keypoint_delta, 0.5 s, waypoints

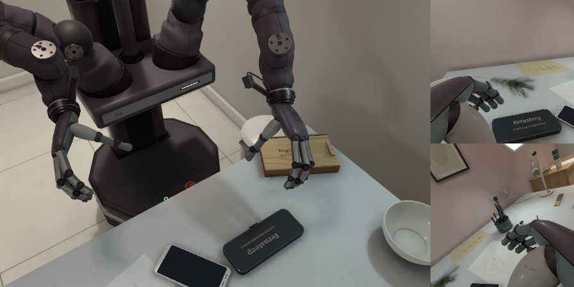R -221 553 458, 81 44 -39, -42 -3 -91, 114, tips 15 -24 137, 21 109 141, 4 109 141, -13 110 136, -28 111 118. L 117 620 507, -35 82 -45, -64 14 76, 108, tips 15 19 139, 21 -103 141, 4 -104 141, -12 -104 136, -28 -107 120. Camera 749, 0 73 69, 100 1 0

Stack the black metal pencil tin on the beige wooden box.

R499500500501500499501500499 L439524401550528545536530534t500500500m500500500r500500500
